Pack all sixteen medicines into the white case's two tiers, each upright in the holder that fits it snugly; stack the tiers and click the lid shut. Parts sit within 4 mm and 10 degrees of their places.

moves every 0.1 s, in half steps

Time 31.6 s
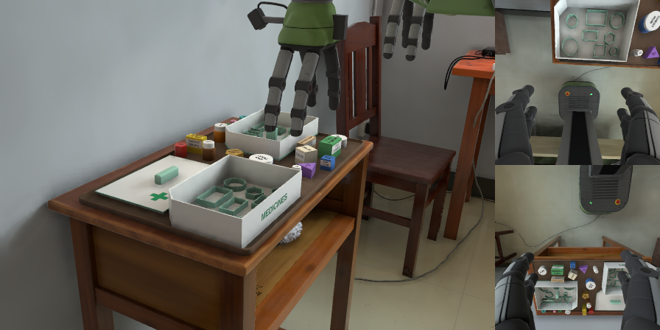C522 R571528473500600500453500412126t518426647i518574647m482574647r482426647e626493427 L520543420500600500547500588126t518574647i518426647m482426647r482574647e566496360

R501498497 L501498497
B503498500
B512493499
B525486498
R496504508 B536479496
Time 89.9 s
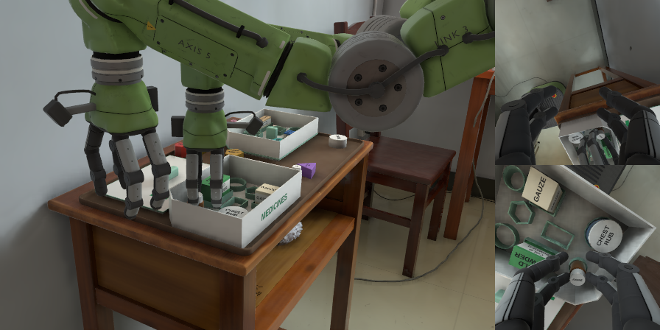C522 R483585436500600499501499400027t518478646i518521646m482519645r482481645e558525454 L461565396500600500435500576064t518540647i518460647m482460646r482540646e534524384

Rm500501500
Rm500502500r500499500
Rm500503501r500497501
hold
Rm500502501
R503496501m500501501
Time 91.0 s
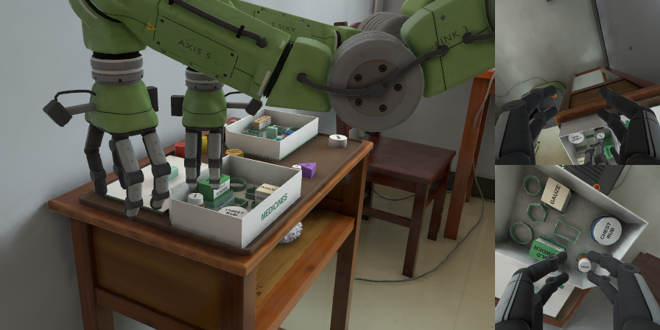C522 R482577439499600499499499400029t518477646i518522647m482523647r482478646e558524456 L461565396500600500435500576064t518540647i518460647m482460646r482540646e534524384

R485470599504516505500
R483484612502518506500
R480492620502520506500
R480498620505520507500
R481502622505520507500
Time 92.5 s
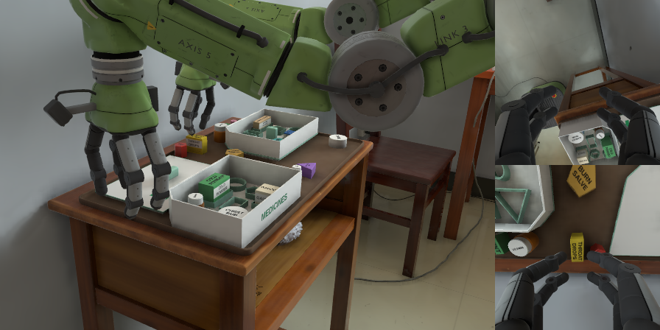C522 R468580520485599508455500411029t518477646i518522647m482523647r482478646e550517488 L461565396500600500435500576064t518540647i518460647m482460646r482540646e534524384

hold
hold
hold
hold
hold
R501498497
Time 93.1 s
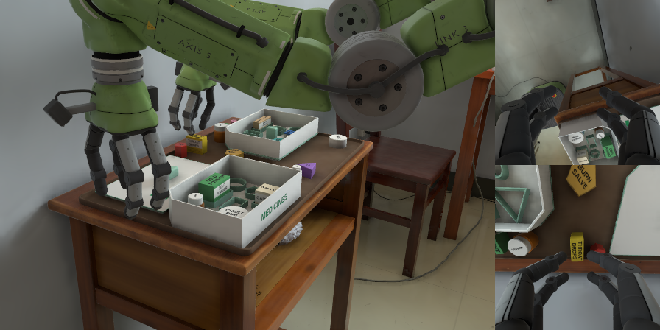C522 R468580520484598508455500411029t518477646i518522647m482523647r482478646e550518487 L461565396500600500435500576064t518540647i518460647m482460646r482540646e534524384

hold
hold
hold
R503510501498502501500
R503522501
R503522501
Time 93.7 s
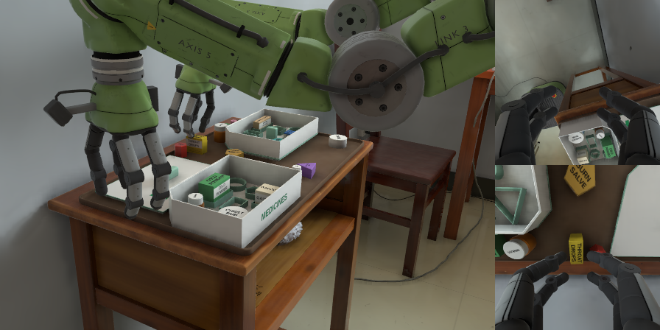C522 R468583520484598507454499411029t518477646i518522647m482523647r482478646e550518487 L461565396500600500435500576064t518540647i518460647m482460646r482540646e534524384

R503516501
R503512501
R504508499t500502500i500497500m500497500r500502500
Rt500504500i500495500m500495500r500504500
Rt500504500i500495500m500495500
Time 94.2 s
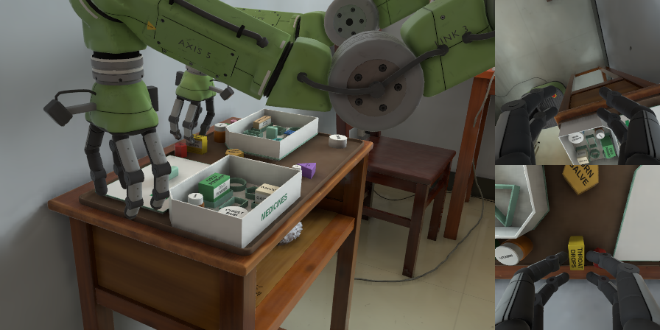C522 R468586520484598507454499411025t518479646i518520647m482521647r482479646e549518488 L461565396500600500435500576064t518540647i518460647m482460646r482540646e534524384

Rt500504500i500495500m500495500r500504500
Rt500504500i500496500m500496500r500504500
Rt500500501i500499500m500499500r500501500
Rt500505498i500492497m500493497r500506498
Rt500510495i500484493m500486494r500512495
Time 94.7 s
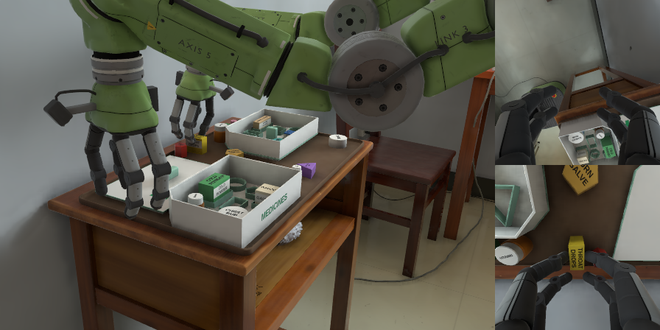C522 R468586520484598507454499411019t518482647i518517647m482515646r482484646e549518488 L461565396500600500435500576064t518540647i518460647m482460646r482540646e534524384

R503498501t500514494i500480491m500482492r500517493
R502482499m500488495
R503464497500496500500t500514495i500480492m500492497
R507448485500490500500
R512436468502482499500
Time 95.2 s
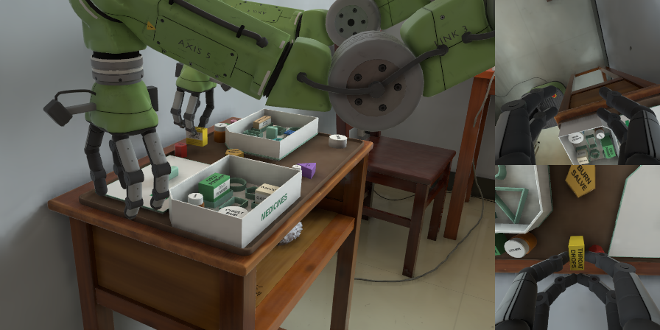C522 R468579519484598507457499410016t518484646i518516646m482505642r482493642e551518487 L461565396500600500435500576064t518540647i518460647m482460646r482540646e534524384

R521434441502468499500
R529438417502456499500
R534452400501446497500
R536464393501442497500
R536478393502440499500
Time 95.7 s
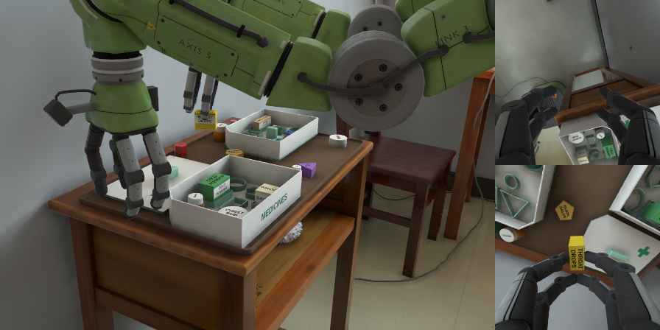C522 R475565496482598502497502400016t518484646i518516646m482505642r482493642e559523477 L461565396500600500435500576064t518540647i518460647m482460646r482540646e534524384

R536488393502440499500
R535494391502440499500
R535500391502440499500
R537510391502440499500
R536518393503440501500
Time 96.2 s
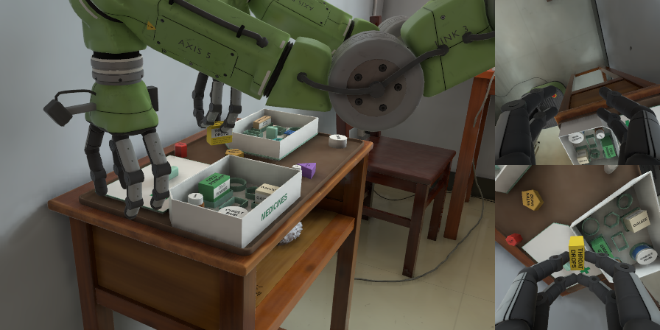C522 R484564467483598495551505414016t518484646i518516646m482505642r482493642e568527467 L461565396500600500435500576064t518540647i518460647m482460646r482540646e534524384

R534526396501440502500
R534534400501444502500
R529542417500454500500
R524548436498464501500
R515546460499478503500
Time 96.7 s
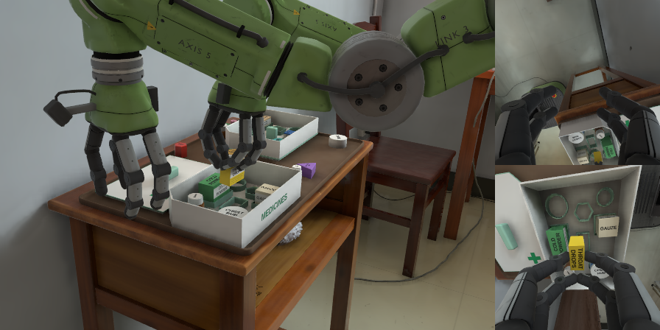C522 R492574442485598489584507447016t518484646i518516646m482505642r482493642e575531461 L461565396500600500435500576064t518540647i518460647m482460646r482540646e534524384

R508540482498490501500
R504522494498496501500
hold
hold
hold
hold
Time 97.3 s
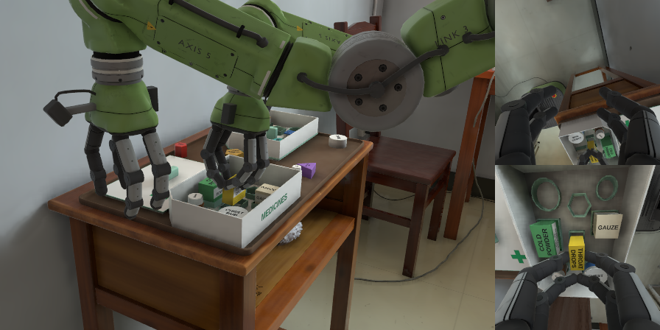C522 R493580440485598488587507451016t518484646i518516646m482505642r482493642e577533460 L461565396500600500435500576064t518540647i518460647m482460646r482540646e534524384

hold
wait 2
R504502505499500503500
R504506505
R503512503499500503500
R503514501
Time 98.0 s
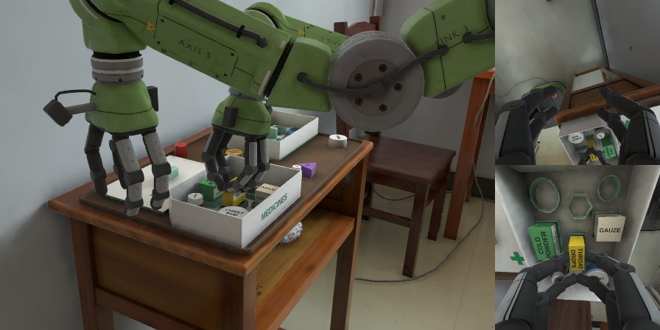C522 R493582440484598487587508451016t518484646i518516646m482505642r482493642e578534461 L461565396500600500435500576064t518540647i518460647m482460646r482540646e534524384

R503514501
R503512501t500510496i500485494m500494497r500506497
R503506501t500503499i500495498m500498499r500502499
Rt500499500i500501500m500501500r500499500
Rt500499500i500501500m500501500r500499500
Rt500498500i500501500m500502500r500498500
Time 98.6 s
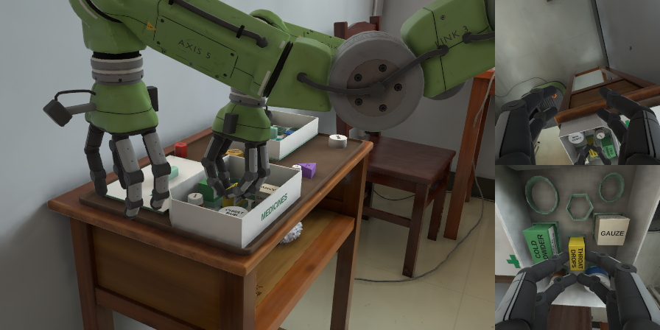C522 R493584440484598487587508451020t518482646i518518646m482506643r482492643e579535461 L461565396500600500435500576064t518540647i518460647m482460646r482540646e534524384

Rt500498500i500502500m500502500r500498500
Rt500496500i500504500m500504500r500496500
Rt500498500i500503500m500505501r500495501
Rm500510502r500493502
Ri500501500m500510503r500492503
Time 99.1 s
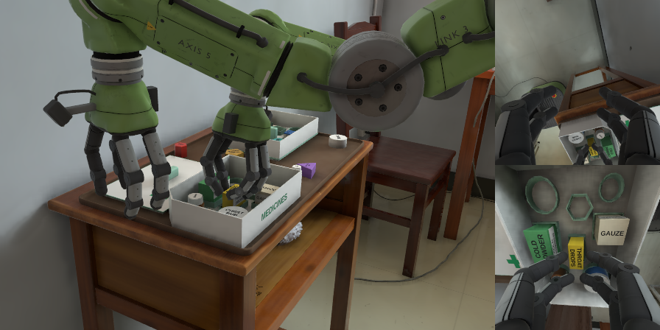C522 R493584440484598487587508451027t518478647i518521647m482512644r482486644e579535461 L461565396500600500435500576064t518540647i518460647m482460646r482540646e534524384

Rm500508503
Rm500505502r500495502
Rm500503501
hold
hold
R501484502m500501500 L505498490
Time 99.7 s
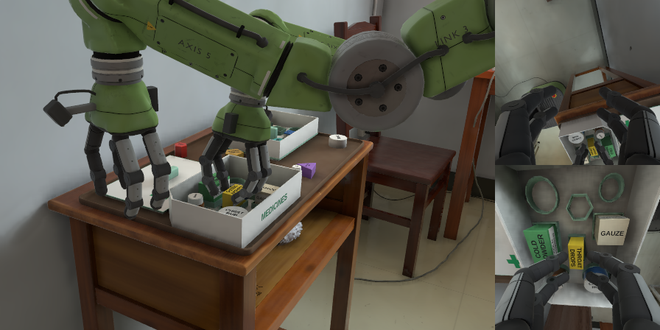C522 R493584440484598487587508451028t518478647i518522647m482521646r482479647e579535461 L461565396500600500435500576064t518540647i518460647m482460646r482540646e534524384

R498470507502498499500t500497500i500503500m500503500r500497500 L506498476
R493460522509494501500m500504500r500496500 L510498462
R485458542515490501500r500497500 L513498453
R475460565523484500500 L515498441
R464466583532478499500 L516500432
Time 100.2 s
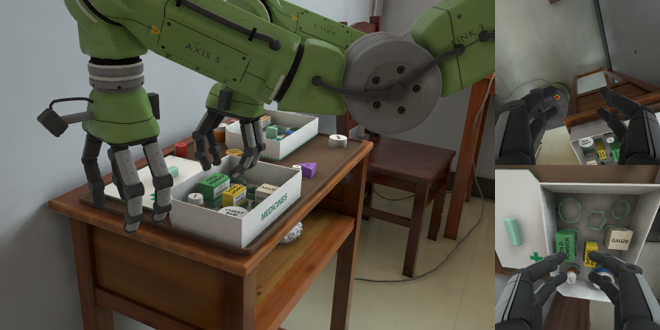C522 R489575450484599497590513459033t518475647i518525647m482525647r482475647e574530461 L463565385500600501435499576064t518540647i518460647m482460646r482540646e537524381

R460474595537476497500e460464506 L515500435e507500491
R457482605539474496500e476478504 L514498444e509498490
R456488607540474494500 L509498467
R456496607542474491500
R456498607542474491500
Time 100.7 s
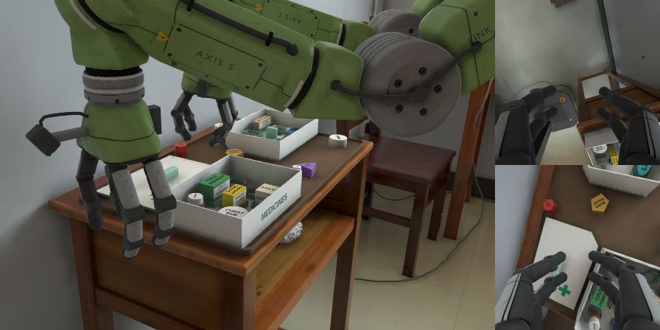C522 R478570475486596524597518484033t518475647i518525647m482525647r482475647e562523464 L465565373500600501435499576064t518540647i518460647m482460646r482540646e539524378

R457504605541476489500
R457510605539476490500
R460518600538476488500
R466526587534480488500
R470530570528484490500
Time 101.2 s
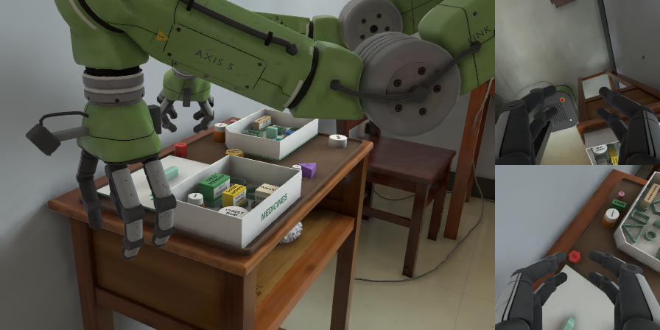C522 R466574506489582556599505513034t518475647i518525647m482525647r482475647e550518468 L465565374500600500435500576064t518540647i518460647m482460646r482540646e539524378

R480534550519490495500
R489536529512494498500
R498524511
hold
hold
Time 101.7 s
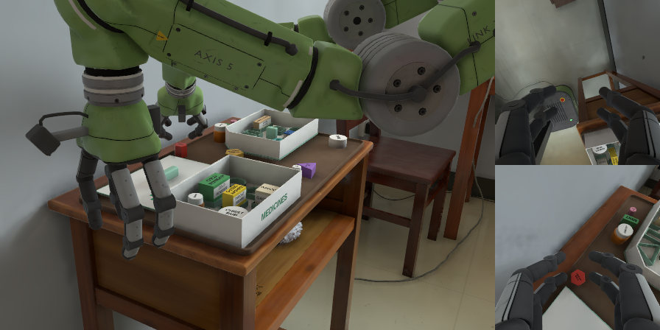C522 R462580514489577563598500518034t518475647i518525647m482525647r482475647e545515469 L465565374500600500435500576064t518540647i518460647m482460646r482540646e539524378

hold
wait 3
L503498501
hold
hold
R503510501500498500500
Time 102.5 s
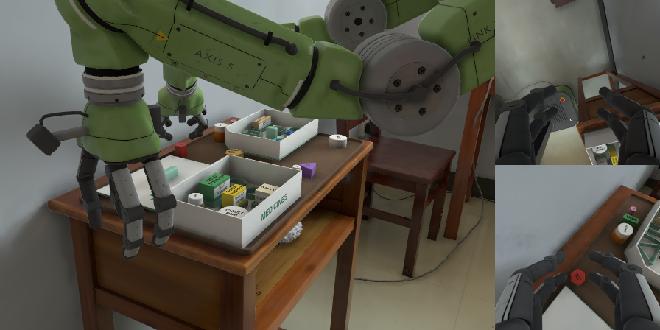C522 R462581514488577563598500518034t518475647i518525647m482525647r482475647e545516469 L465565374500600500435500576064t518540647i518460647m482460646r482540646e539524378

R503522501500496500500 L503498501
R503522501
R501516502
R503512501
R503506501t500503500i500497500m500497500r500503500
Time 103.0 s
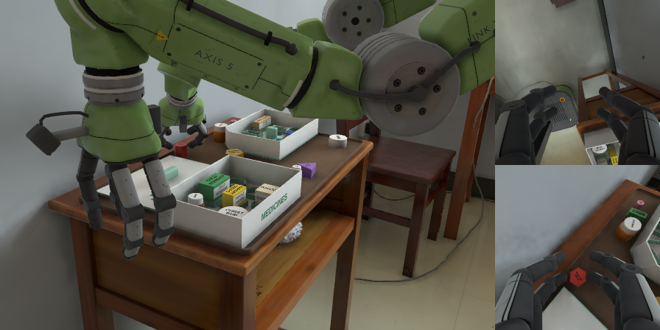C522 R462586514487577563598500520033t518475647i518525647m482525647r482475647e544516469 L465565374500600500435500576064t518540647i518460647m482460646r482540646e539524378

Rt500505500i500495500m500495500r500505500
R502498499t500505500i500495500r500505500
Rt500505500i500495500m500495500r500505500
Rt500502499i500497499m500497499r500503499
R503498501t500505498i500492497m500491497r500509497
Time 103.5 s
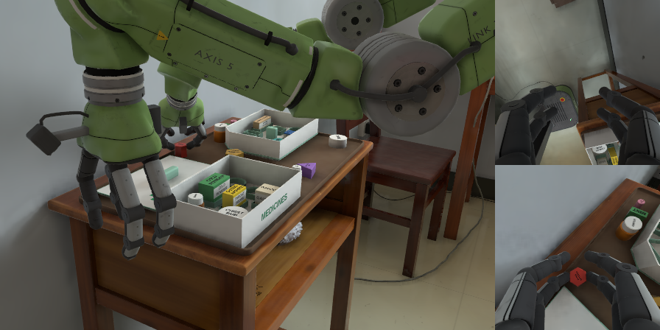C522 R462586514487577563598500520020t518482646i518518646m482520646r482480647e544516469 L465565374500600500435500576064t518540647i518460647m482460646r482540646e539524378

R504496501t500509496i500486494m500485494r500516494
R508482497500502500500t500511495i500483493m500481492r500520492
R511468490500504500500t500508497i500488495m500481493
R523460475500504500500t500503499i500495498m500482493
R537456457500504500500t500499501i500502501m500486495r500514495
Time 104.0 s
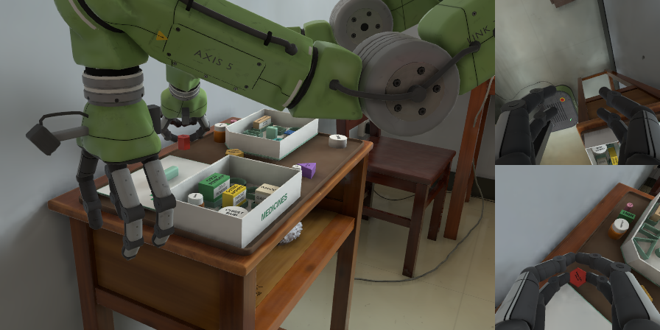C522 R466580510489577563598500518000t518491642i518504641m482519646r482482646e548518468 L465566374500600500435500576064t518540647i518460647m482460646r482540646e539524378

R552454438500506500500t500491504i500513506m500498501r500501501
R562456424500508500500
R570466413502510499500m500497501
R575474407501512497500r500503499
R578482404499512498500m500496500r500504499
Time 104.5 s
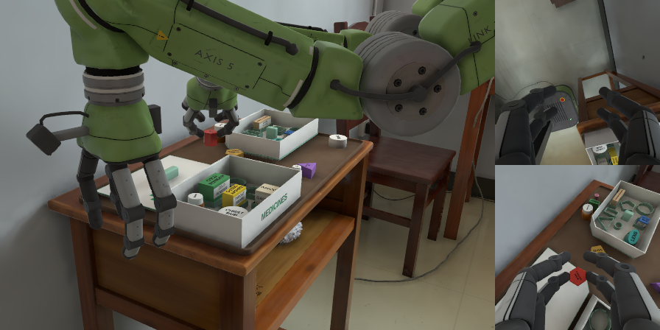C522 R483570487493577564599501510018t518483646i518517646m482520648r482480647e563524460 L465565374500600500435500576064t518540647i518460647m482460646r482540646e539524378

R578490404499510498500
R576504404501510497500m500495498r500505498
R572516410501510497500
R559530428500508500500m500494498
R546542445500508500500m500494498r500506498
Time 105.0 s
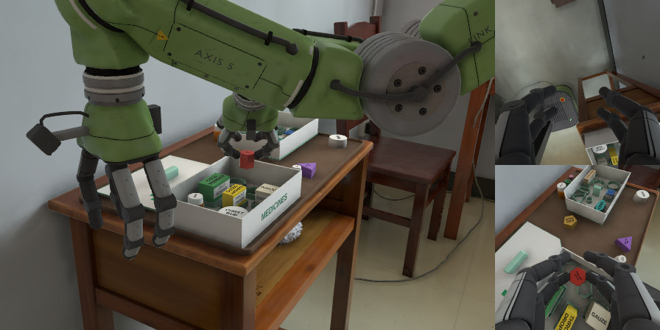C522 R501574464497576564600501503018t518483646i518517647m482519647r482481647e574526453 L465565374500600500435500576064t518540647i518460647m482460646r482540646e539524378

R530546466
R515540484499502498500
R507522495m500493497r500507498
R504508499
Rr500508498
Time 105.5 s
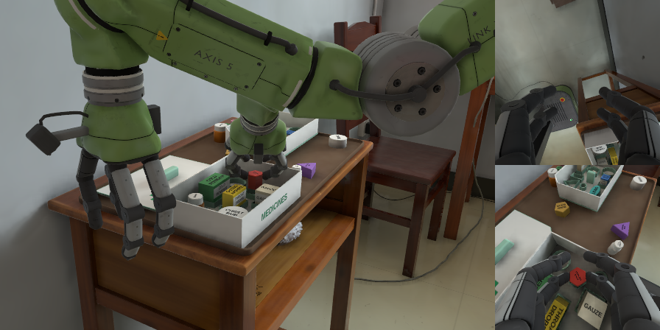C522 R504581461499576564600500501018t518483646i518517647m482519647r482481647e575529451 L465565374500600500435500576064t518540647i518460647m482460646r482540646e539524378

Rm500493498
Rm500492498
R500508500r500509498
R499516498
R501518497m500491497
R502512499499500503500t500497500i500504500m500494497r500506497
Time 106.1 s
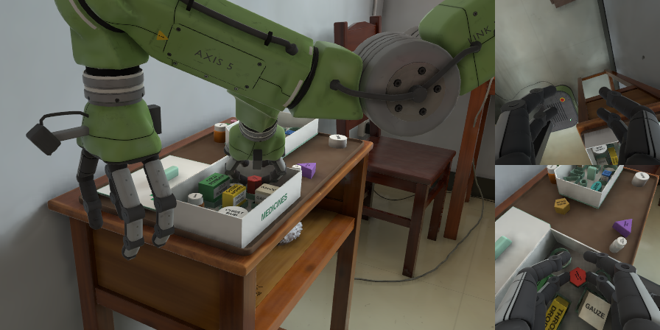C522 R503584460499577564600500501018t518483646i518517647m482519647r482481647e574529451 L465565374500600500435500576064t518540647i518460647m482460646r482540646e539524378

R503506501t500492500i500508500m500500497r500500497
Rm500501498r500499497
Rm500501499r500499498
Rm500502500r500498500
Rm500502500r500498500
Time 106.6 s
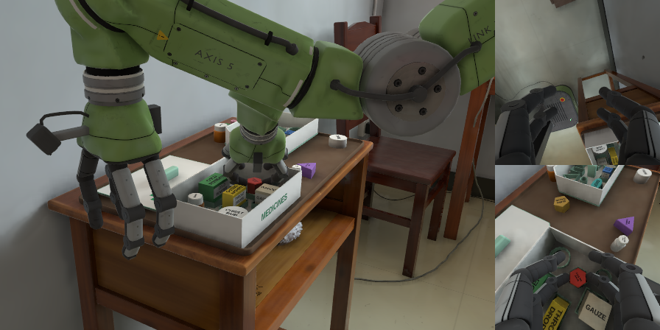C522 R503585460499577564600501501034t518475646i518525647m482521645r482479645e575530451 L465565374500600500435500576064t518540647i518460647m482460646r482540646e539524378

Rm500503501r500496501
Rm500503501r500496501
hold
Rr500499501
hold
R502496499
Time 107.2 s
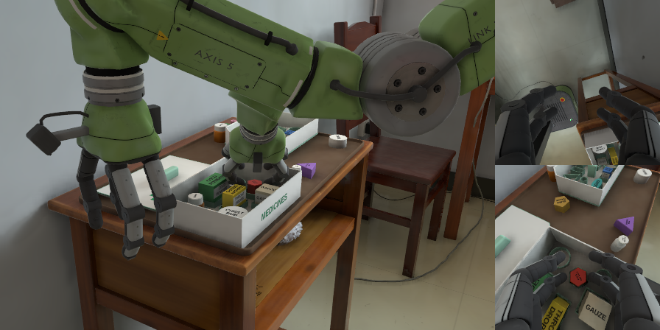C522 R503585460499577564600501501034t518475646i518525647m482524646r482475646e575530451 L465565374500600500435500576064t518540647i518460647m482460646r482540646e539524378

R503484501
R502468506t500498500i500503500m500503500r500497500
R497456522497494499500
R490450544495488498500t500498500
R486456571494482496500
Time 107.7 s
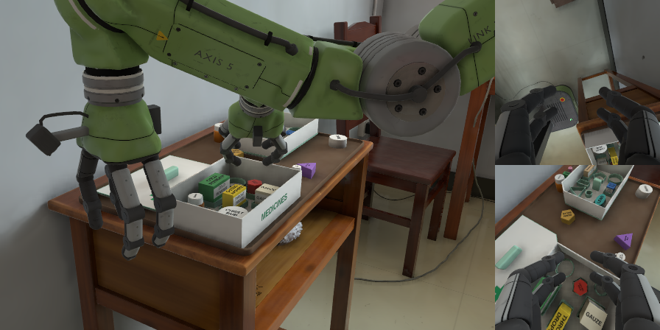C522 R502575467495579561600500508039t518473646i518527647m482527646r482472646e577528454 L465565374500600500435500576064t518540647i518460647m482460646r482540646e539524378

R479464593492476495500
R474474610490470495500
R474484616490468495500
R473492618492466496500
R473498618493466498500
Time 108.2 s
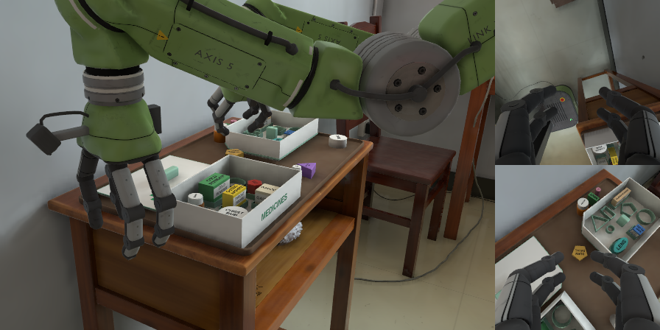C522 R494570494485584552594497533040t518472646i518528647m482527646r482472646e580529464 L465565374500600500435500576064t518540647i518460647m482460646r482540646e539524378

R474502620494466500500
R471506619496466499500
R473512618496464501500
R473516614496466501500
R477518600497470503500
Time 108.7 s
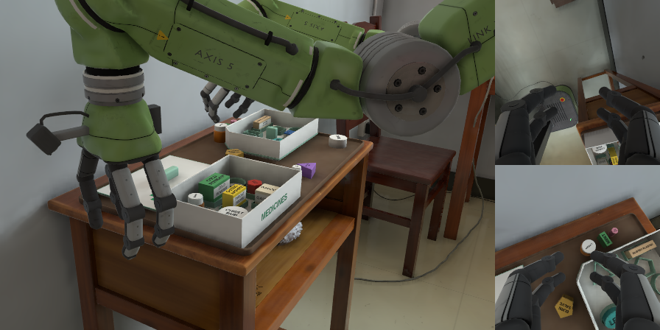C522 R485573528470587539578499563040t518472646i518528647m482527646r482472646e577529476 L465565374500600500435500576064t518540647i518460647m482460646r482540646e539524378

R480518586499474503500
R485522565499480503500
R490522544499486504500
R497514520 L502498499
R500504506
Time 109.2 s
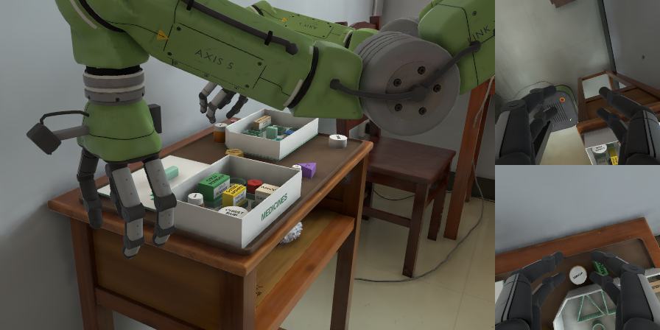C522 R482578541463587534568501573040t518472646i518528647m482527646r482472646e573528483 L465565374500600500435500576064t518540647i518460647m482460646r482540646e539524378

hold
R501500497
hold
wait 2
R501500497
hold
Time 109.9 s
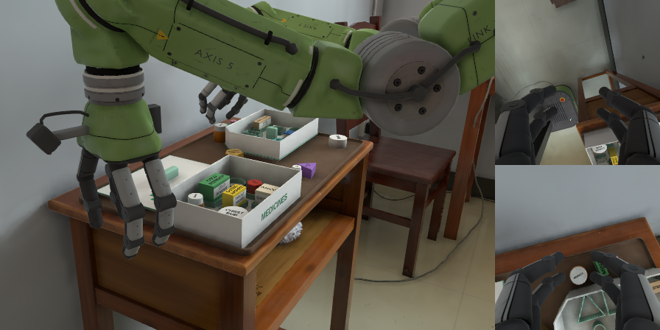C522 R482578541463586534568501573040t518472646i518528647m482527646r482472646e573528483 L465565374500600500435500576064t518540647i518460647m482460646r482540646e539524378

hold
hold
R502508499
R503518501499498498500
R501522502
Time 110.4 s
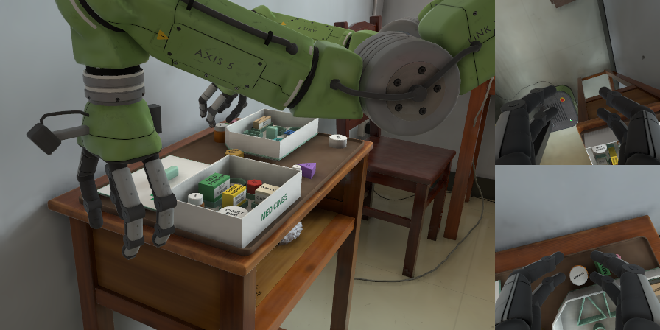C522 R482581541463587534568500574040t518472646i518528647m482527646r482472646e573528483 L465565374500600500435500576064t518540647i518460647m482460646r482540646e539524378

R502518499500500500500
R504514499
R502506499t500502500i500497500m500498500r500503500
Rt500504500i500495500m500496500r500505500
Rt500504500i500495500
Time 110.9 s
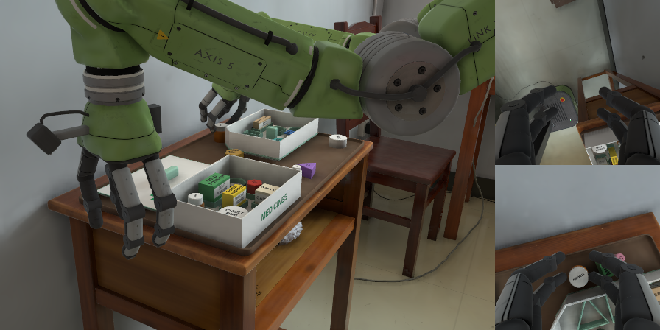C522 R482584541463587534568500573034t518475646i518524647m482525646r482475646e573529483 L465565374500600500435500576064t518540647i518460647m482460646r482540646e539524378

Rt500504500i500495500m500496500r500505500
Rt500504500m500496500r500504500
Rt500501500m500499500r500501500
Rt500503499i500494498m500494499r500506498
Rt500507497i500487495m500488496r500513495
Rt500512496i500482493m500481493r500519493
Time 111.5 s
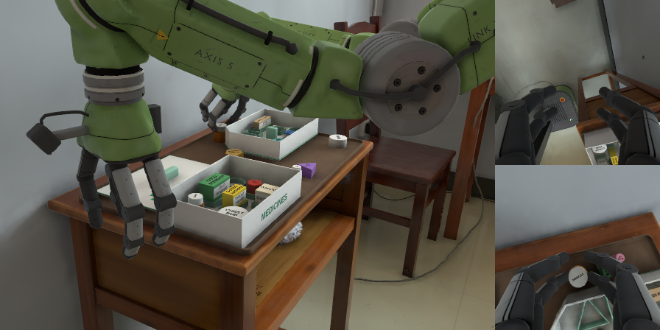C522 R482584541463587534568500573022t518480646i518518646m482522646r482479646e573529483 L465565374500600500435500576064t518540647i518460647m482460646r482540646e539524378

hold
R502496499i500494498
R502482499t500491504i500515506m500499501r500500501
R502462499t500490504
R502440499m500498501r500500501
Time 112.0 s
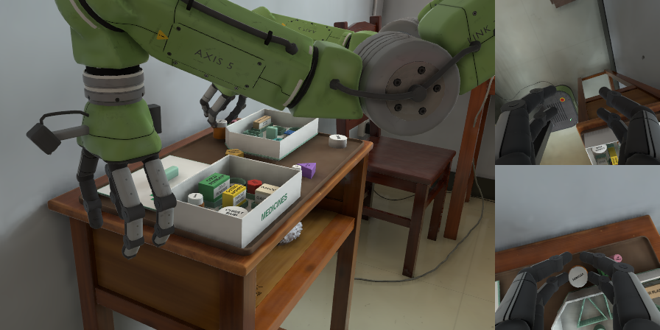C522 R482580541463587534568500573016t518483646i518514645m482522647r482479647e573528483 L465565374500600500435500576064t518540647i518460647m482460646r482540646e539524378

R504424494500502500500
R506414470501508502500m500496500r500502500
R512418438503514501500r500503499
R518434408503520503500m500496499r500504499
R522452386504526505500i500501500
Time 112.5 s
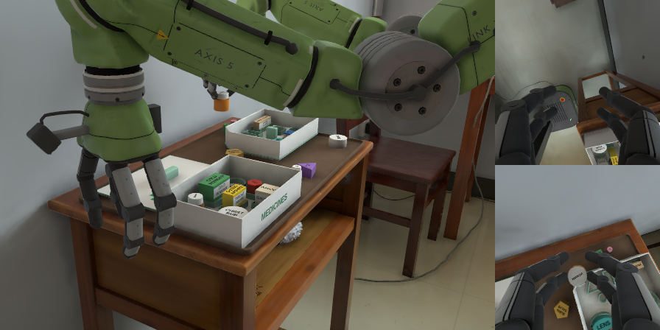C522 R483561532464586537573500568023t518480646i518519646m482521648r482478647e576526478 L465565374500600500435500576064t518540647i518460647m482460646r482540646e539524378

R522468375504528505500r500504499
R522478373504528505500m500496498r500505499
R521488371504528505500
R522496373503528503500r500506498
R523504370503528503500m500495498
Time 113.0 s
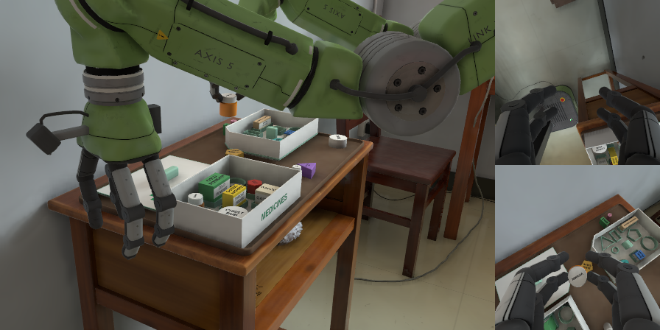C522 R490554495472582550589503546024t518480646i518520646m482521647r482478647e581527465 L465565374500600500435500576064t518540647i518460647m482460646r482540646e539524378

R524514372506528504500
R520536386506526504500r500506498
R516560409503520503500
R511578447500512500500
R506582483m500494498e503512497 Le500502500
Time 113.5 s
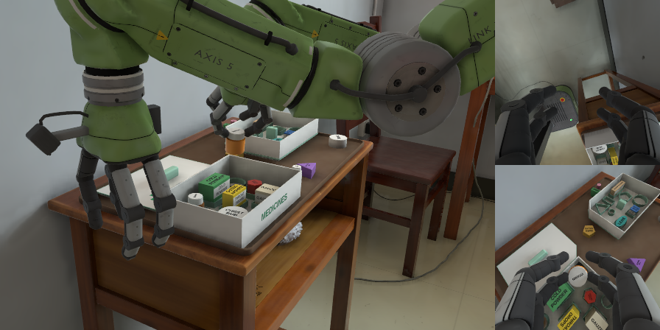C522 R494563469480579558596504528024t518480646i518520646m482522647r482479647e579528456 L465565374500600500435500576064t518540647i518460647m482460646r482540646e539524378

R504570501r500507498
R505550502m500493498
R503526501
hold
hold
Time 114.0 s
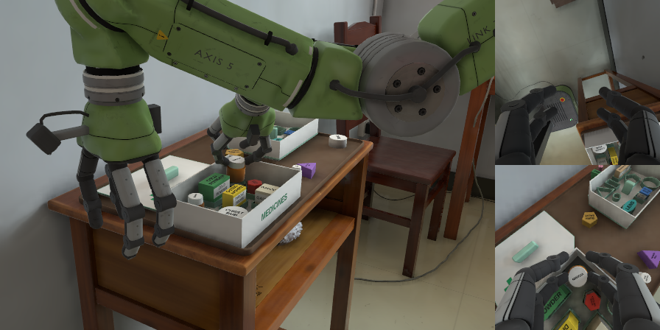C522 R494577469481579558596504527024t518480646i518520646m482521646r482479647e580530456 L465565374500600500435500576064t518540647i518460647m482460646r482540646e539524378

Rm500492498
Rm500492499r500508498
hold
R503498501m500492498
R503498503m500491498
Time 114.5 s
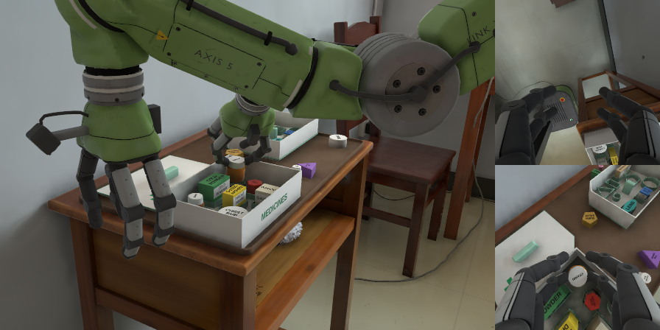C522 R494577469481579558596504527024t518480646i518520646m482521647r482479647e580530457 L465565374500600500435500576064t518540647i518460647m482460646r482540646e539524378

hold
R503498501r500509498
Rm500491497
hold
R502500499
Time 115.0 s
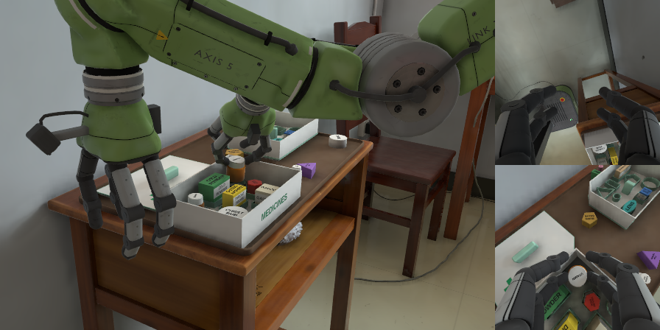C522 R495577469481579558596504527024t518480646i518520646m482521647r482479647e580530457 L465565374500600500435500576064t518540647i518460647m482460646r482540646e539524378

R501504497502500499500m500491497
R503508497r500510497
R503512497
R502514499
R503512501m500491496
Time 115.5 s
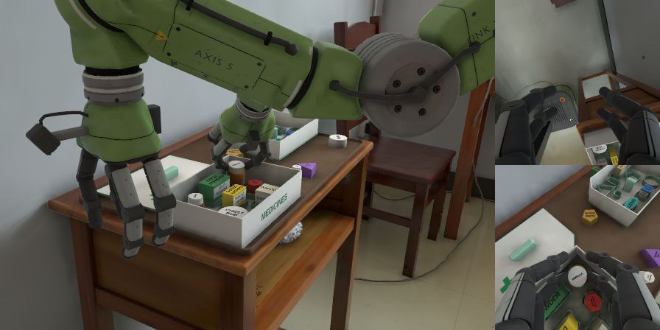C522 R494580468481579559596503527024t518480646i518520646m482521647r482479647e580531456 L465565374500600500435500576064t518540647i518460647m482460646r482540646e539524378

R503508501t500494500i500506500m500497497r500505497
Rm500498497r500503497
R502500499m500499498
Rr500501498
Rm500499499r500501499
